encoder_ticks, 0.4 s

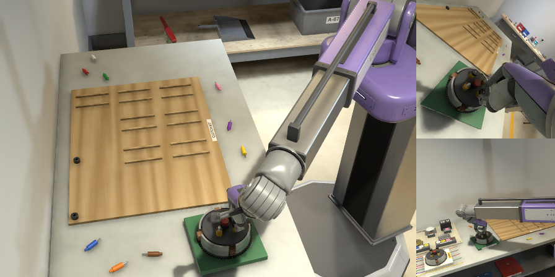R joints -35 86 236 -25 -113 135, 625 296 949, 0 0 -100, -26 -97 0, 0, tips 15 35 121, 16 62 122, 7 33 70, -8 28 65, -17 31 57. Torso joints 705. Base. Camera 997 916 1847, -32 -67 -67, -90 43 0
1655,3023,236,1761,760,3587,0,15,35,121,16,62,122,7,33,70,-8,28,65,-17,31,57,705,0,0,2048

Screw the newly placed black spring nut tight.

1648,3023,226,1730,791,3517,0,15,34,121,16,63,122,7,33,69,-9,28,65,-16,31,57,705,0,0,2048
